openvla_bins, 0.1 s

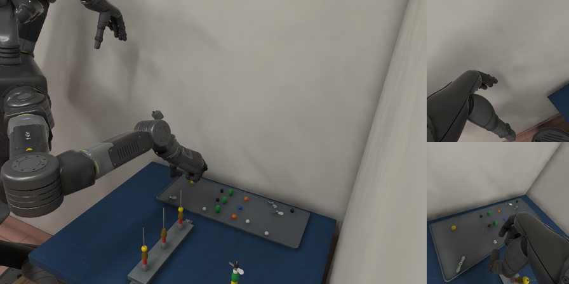R -78 104 1032, -13 71 69, 98 -3 21, 16, tips 17 25 107, 17 69 108, 7 44 74, -9 40 66, -21 39 59. L -315 -311 1059, -11 84 53, -44 44 -78, 96, tips 15 12 123, 21 -106 124, 4 -106 125, -13 -107 122, -28 -104 102. Base. Camera 693, 6 -89 -45

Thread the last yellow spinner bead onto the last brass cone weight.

128 130 146 128 127 127 44 128 128 128 128 128 128 128 128 128 128 128 128 128 128 128 128 128 128 128 128 128 255 128 128 128 128 128 128 128 128 128 128 128 128 128 128 128 128 128 128
